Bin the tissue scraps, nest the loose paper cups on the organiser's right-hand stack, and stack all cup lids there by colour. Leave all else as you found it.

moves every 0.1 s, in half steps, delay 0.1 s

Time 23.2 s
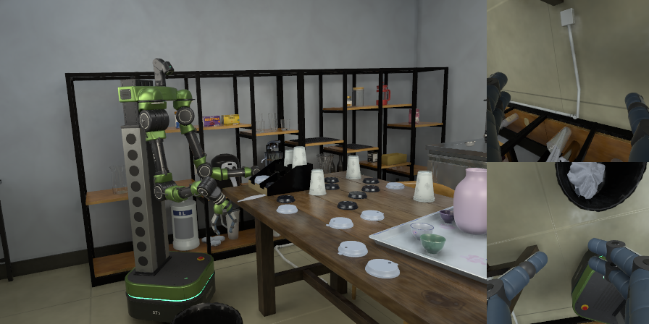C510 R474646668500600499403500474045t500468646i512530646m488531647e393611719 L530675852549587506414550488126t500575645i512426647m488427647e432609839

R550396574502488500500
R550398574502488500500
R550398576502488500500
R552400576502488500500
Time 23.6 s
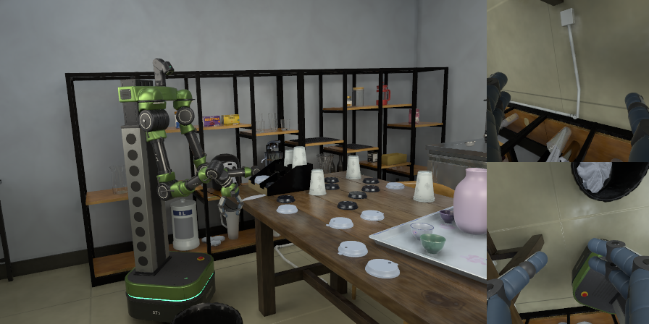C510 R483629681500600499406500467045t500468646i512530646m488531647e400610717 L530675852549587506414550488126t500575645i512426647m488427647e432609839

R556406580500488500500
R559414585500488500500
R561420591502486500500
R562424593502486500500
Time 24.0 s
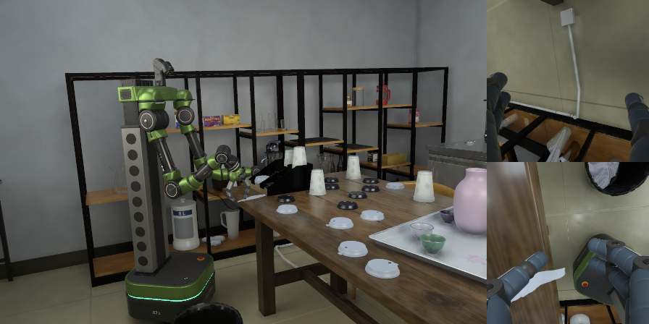C510 R491616693499600499408499461045t500468646i512530646m488531647e408608716 L530675852549587506414550488126t500575645i512426647m488427647e432609839

R561430591502486500500
R557438585502486498500
R548462574500488498500
R540486559500490498500
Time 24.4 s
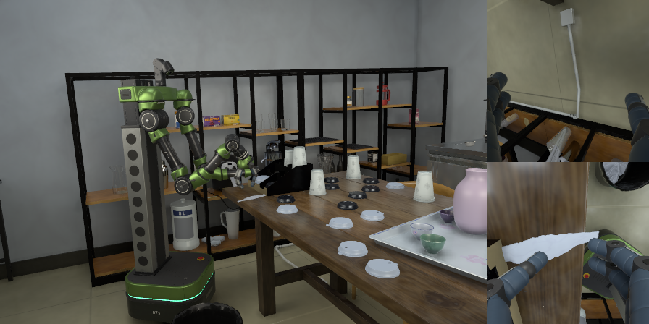C510 R502604708500600500411499454045t500468646i512530646m488531647e421604717 L530675852549587506414550488126t500575645i512426647m488427647e432609839

R524502537
hold
hold
hold
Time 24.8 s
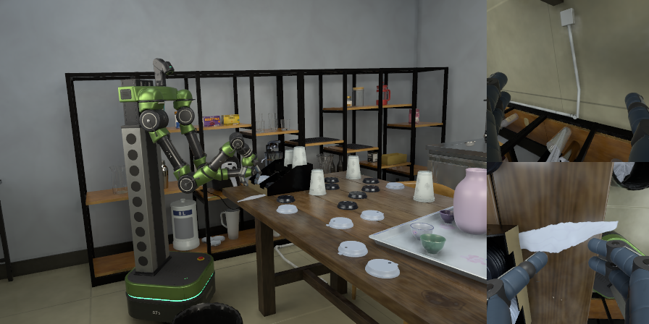C510 R506604714500600500413500451045t500468646i512530646m488531647e425602719 L530675852549587506414550488126t500575645i512426647m488427647e432609839

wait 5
R504518502
R509536509
R515554514
R515562514
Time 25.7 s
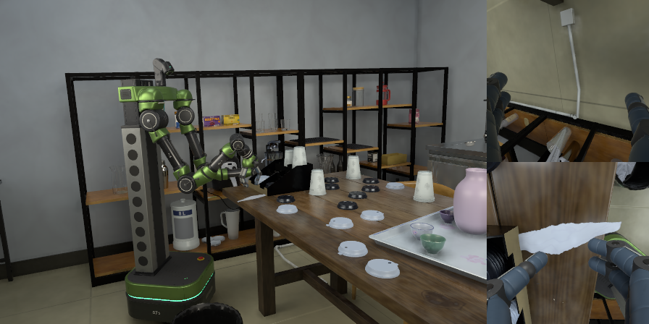C510 R507607715500600500413500451045t500468646i512530646m488531647e424602720 L530675852549587506414550488126t500575645i512426647m488427647e432609839

R513562511
R509558509500500500500
R506546505
R502536502
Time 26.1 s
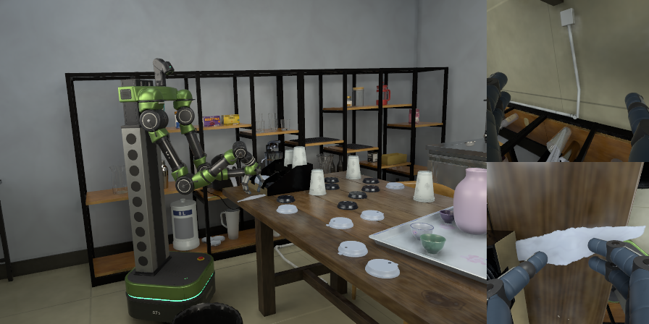C510 R510618717500600500413499451045t500468646i512530646m488531647e420604722 L530675852549587506414550488126t500575645i512426647m488427647e432609839

R500522500
R498510500
hold
hold
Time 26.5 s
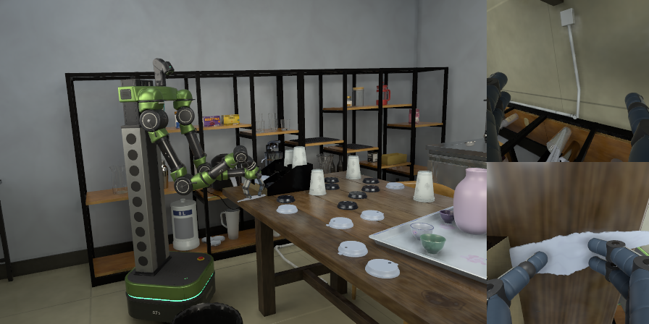C510 R510622717500600500413500451045t500468645i512530646m488531646e419605722 L529675852550587506414550488126t500575645i512426647m488427647e432609839

Rt500505500i500496500m500495500
hold
Rt500505500i500496500
Rt500505500i500496500m500495500
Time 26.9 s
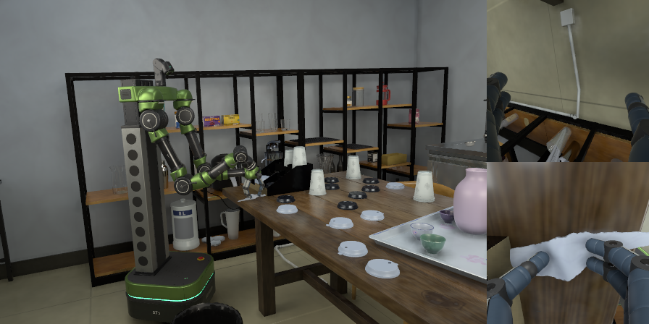C510 R510622717500600500413500451040t500470646i512527646m488527646e419605722 L530675852549587506414550488126t500575645i512426647m488427647e432609839

Rt500505500i500496500
Rt500506499i500496500m500496500
Rt500501499i500496500m500496500
Ri500496500m500496500
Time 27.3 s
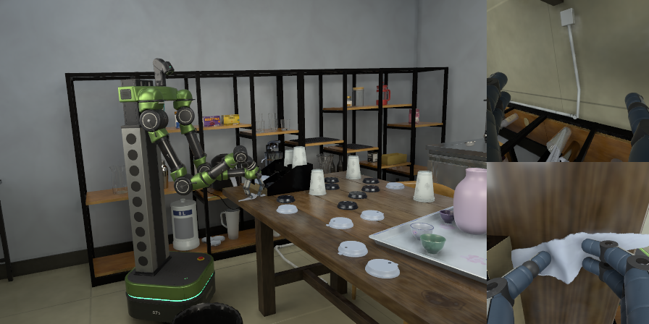C510 R510622717500600500413500451033t500472646i512523646m488523646e419605722 L530675852549587506414550488126t500575645i512426647m488427647e432609839

Ri500496500m500496500
Rt500500501i500496500m500496500
Ri500496500m500496500
Ri500496500m500496500
Rt500500499i500496500m500496500
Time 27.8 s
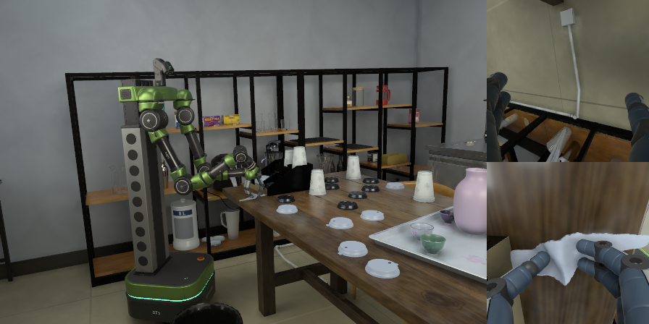C510 R510622717500600500413500451029t500471646i512517646m488517646e419605722 L529675852550587506414550488126t500575645i512426647m488427647e432609839

Ri500496500m500496500
Ri500496500m500496500
Ri500496500m500496500
Rt500499500i500496500m500496500
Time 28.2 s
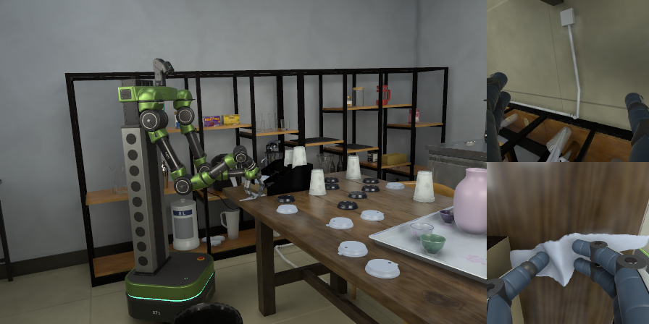C510 R510622717500600500413500451025t500470645i512513646m488513646e419605722 L530675852549587506414550488126t500575645i512426647m488427647e432609839

Ri500496501m500496501
Ri500496501m500496501
Ri500496500m500496500
Ri500495500m500495500
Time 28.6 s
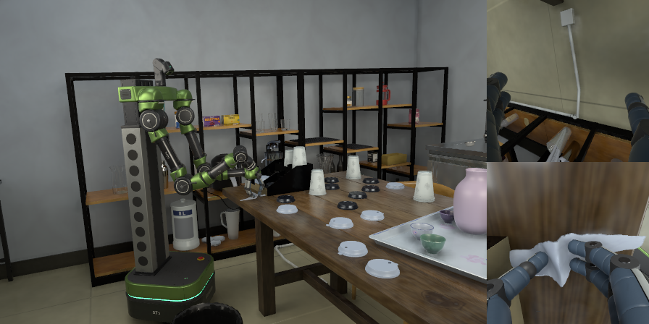C510 R510622717500600500413500451022t500469645i512508647m488508647e419605722 L529675852550587506414550488126t500575645i512426647m488427647e432609839

Ri500495500m500495500
Ri500495500m500495500
Ri500495500m500496500
Rt500510498i500494497m500494497
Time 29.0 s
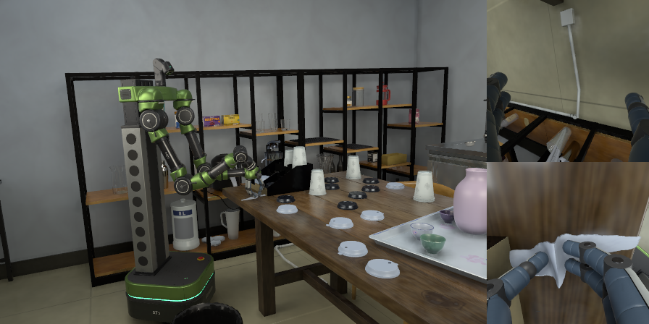C510 R510622717500600500413500451016t500469645i512502646m488502646e419605722 L530675852550587506414550488126t500575645i512426647m488427647e432609839

Rt500521494i500488493m500488493
Rt500528490i500483490m500483490
Ri500486492m500486492
Ri500488494m500488494
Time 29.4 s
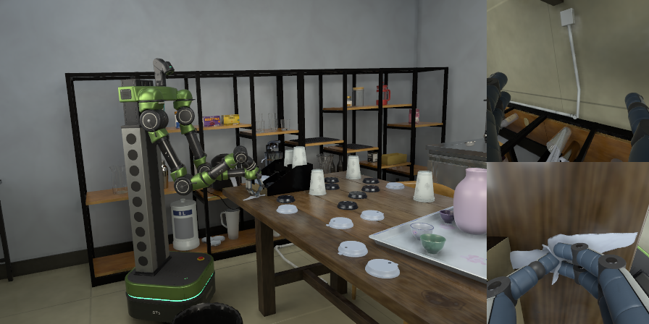C510 R510622717500600500413500451000t500482642i512493642m488494642e419605722 L530675852549587506414550488126t500575645i512426647m488427647e432609839

Rt500517493m500488494
hold
Rt500518493
Rm500488493
Rt500519492i500489493
R500494500
R508472505
R519444512
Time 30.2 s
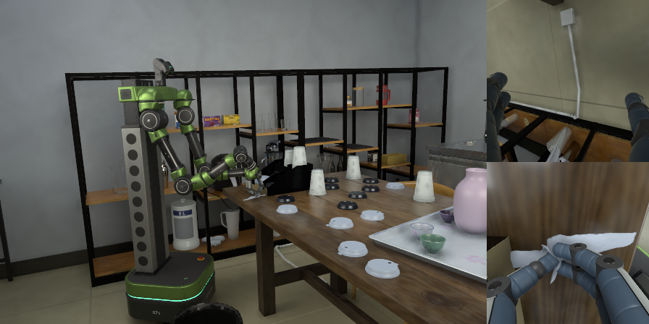C510 R510622717500600500413500451000t500482643i512493642m488493643e419605722 L530675852549587506414550488126t500575645i512426647m488427647e432609839

R532414520
R540392524
R545378527
R540374520
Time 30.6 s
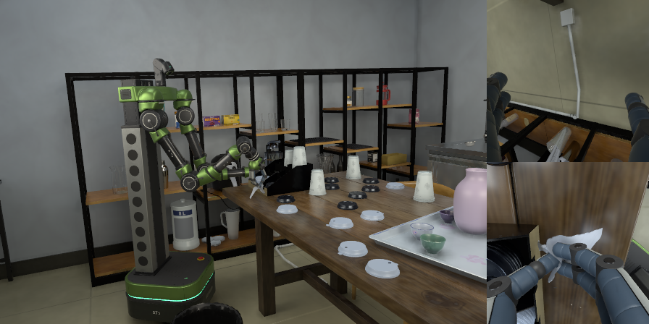C510 R516607720500600500413500451000t500482643i512493642m488493643e428601722 L530675852549587506414550488126t500575645i512426647m488427647e432609839

R509402489500504500500
R473440451500510500500
R441484415500514500500
R424512399500516500500
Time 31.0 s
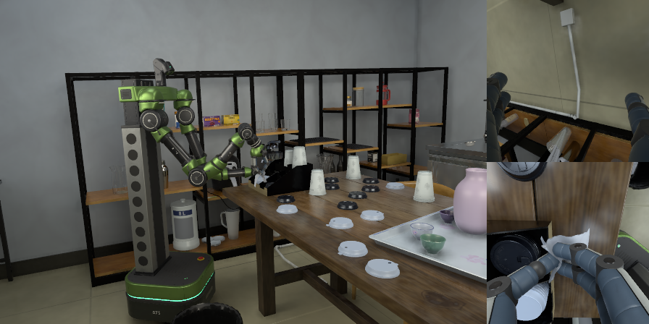C510 R516592715500600499411500455000t500482643i512493642m488493643e437595719 L530675852549587506414550488126t500575645i512426647m488427647e432609839

R415530394500514500500
R413536392500514500500
R413542394500514502500
R415550396500514502500
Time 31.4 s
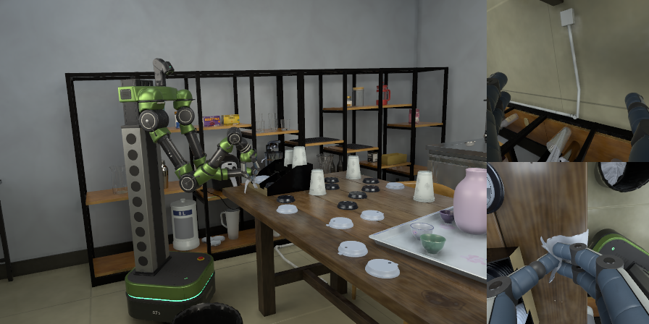C510 R503597700500600500408500461000t500482643i512493642m488493643e428599714 L529675852549587506414550488126t500575645i512426647m488427647e432609839

R421568407500514502500
R431586416500512500500
R438600425500512500500
R441608429500510500500
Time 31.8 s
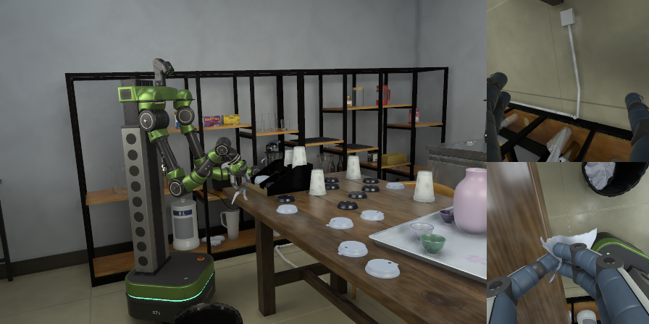C510 R490609684500600500405500469000t500482642i512493642m488493643e415605711 L529675852550587506414550488126t500575645i512426647m488427647e432609839

R443612432498510500500
R443612432498510500500
R443612434498510500500
R443612434498510500500
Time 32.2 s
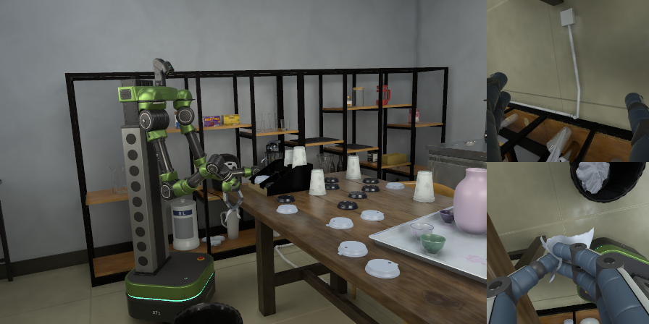C510 R481628672500600500403500475000t500482642i512493642m488493643e403609714 L530675852550587506414550488126t500575645i512426647m488427647e432609839

R443612434498510500500
R443612434500510500500
R443612432500510500500
R445612432498508500500
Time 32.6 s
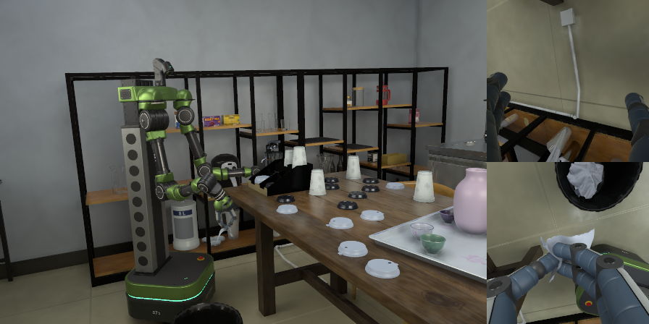C510 R471648660500600501402500480000t500482642i512493642m488493643e395611716 L529675852550587506414550488126t500575645i512426647m488427647e432609839

R445612432498508500500
R443612434498510500500
R443610434498510500500
R443610434498510500500
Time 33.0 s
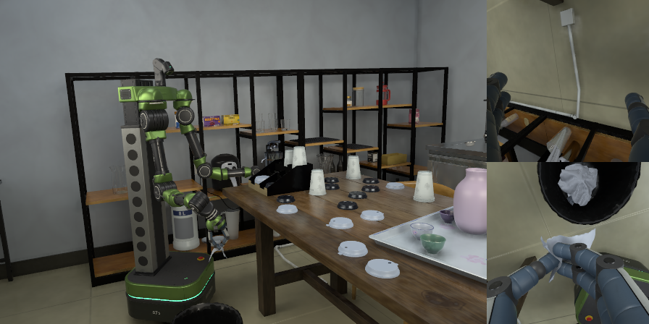C510 R462667649500600501401500485000t500482642i512493642m488493643e393611715 L530675852550587506414550488126t500575645i512426647m488427647e432609839

R445610434498510500500
R445612434498510500500
R445612434498510500500
R447612436498510500500
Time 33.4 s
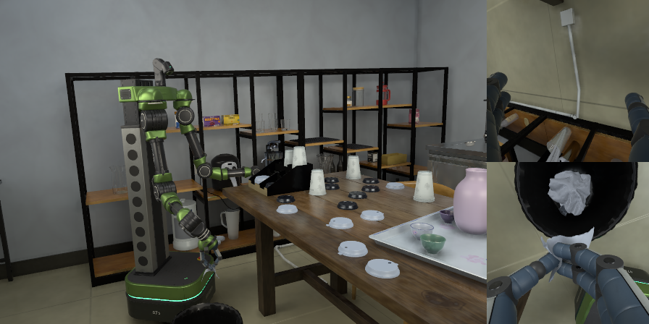C510 R453686637500600501400500491000t500482642i512493642m488493643e394610709 L530675852550587506414550488126t500575645i512426647m488427647e432609839

R455614447
R466612460498506500500
R478600478
R489580491
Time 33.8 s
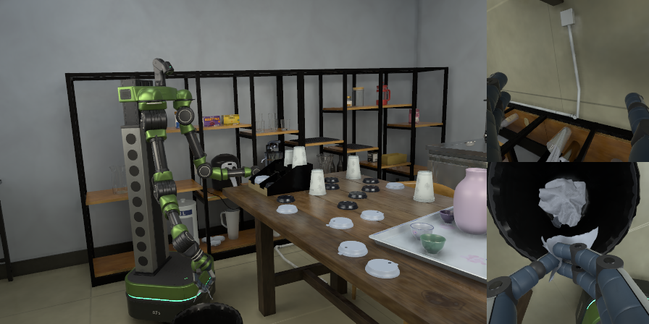C510 R446708628500600500400500495000t500482642i512493642m488493643e399603692 L529675852550587506414550488126t500575645i512426647m488427647e432609839

R494550501
hold
R498506504
hold
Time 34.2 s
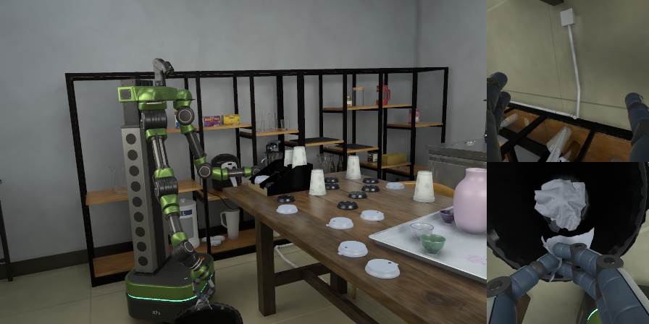C510 R445715628500600500400500496000t500482642i512493642m488493643e402599684 L530675852550587506414550488126t500575645i512426647m488427647e432609839

hold
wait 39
Rm500489493 L505474513504508502500t500497500i500503500m500503500
Rt500505501i500505503m500505503 L511446525510518505500t500495500i500505500m500505500
Rt500473508i500544511m500542510 L524418539515528506500t500495500i500505500m500505500
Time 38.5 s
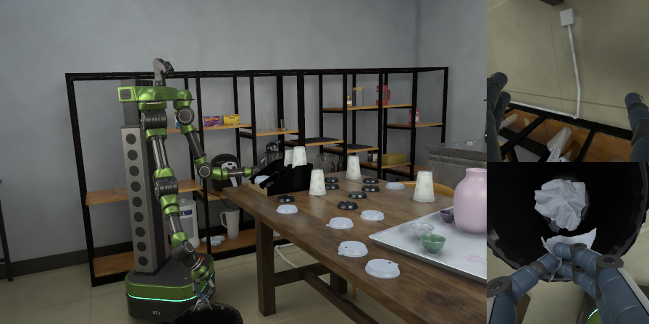C510 R445715628500600500400500496000t500482642i512493642m488493643e402599684 L530674852549587506414550489126t500574646i512427647m488428647e432609839

Rt500449504i500569506m500568507 L535402546520534504500t500495500i500504500m500504500
Rt500450501i500563502m500565502 L549396551520536498500t500497501
Rt500468496i500543494m500544495 L561392555523538494500t500487503i500510502m500510502
R500496500500502500500t500485496i500523494m500523494 L563394555525538493500t500496501i500502501m500502501
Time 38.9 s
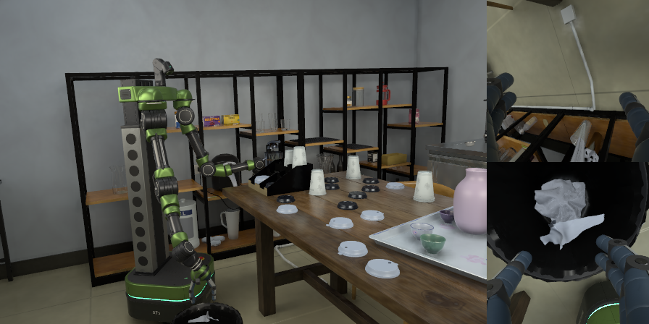C510 R445715628500600500400500496093t500440649i512551652m488550653e402599684 L535659859549587506413548510117t500568646i512433647m488434647e438607841

L559394555527538493500t500488502i500509502m500509502
Ri500505498 L552396556526538497500t500505498i500497499m500496499
R498494502 L546398555528540499500
R498480500 L540398557528538503500i500495498
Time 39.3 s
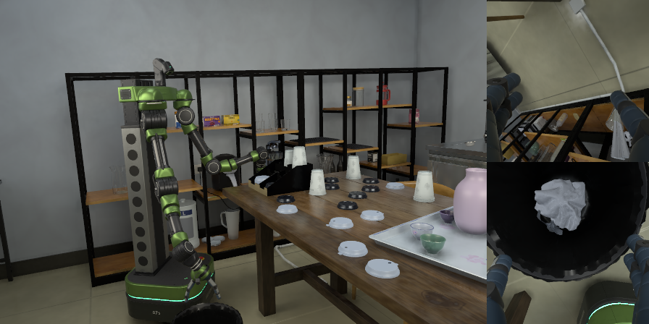C510 R445714628500600500400500497126t500426646i512573647m488573647e402599685 L547639869554584507421547539106t500561647i512438648m488439648e449602844

R500458500500498500500 L534400556527538507500
R510434501 L528400557527538511500m500499499
R522416502 L522400557527536515500
R540410504 L516398556526536517500
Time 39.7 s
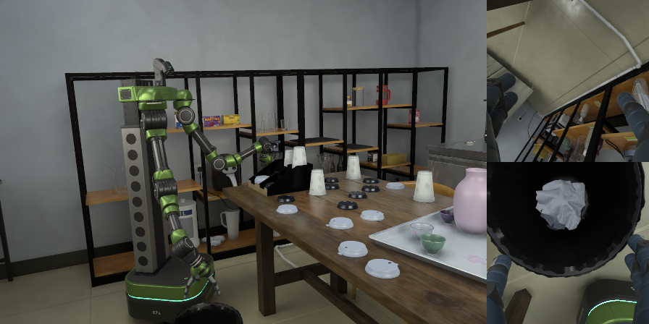C510 R446709627500600500400500496126t500426645i512573647m488573647e399603691 L552624878552585508430538561114t500566646i512435647m488435647e456598846

R556414506 L514396556526536519500
R564426505 L510394555524536523500
R560440504 L508392555522534524500
R540460502 L504388555519534526500
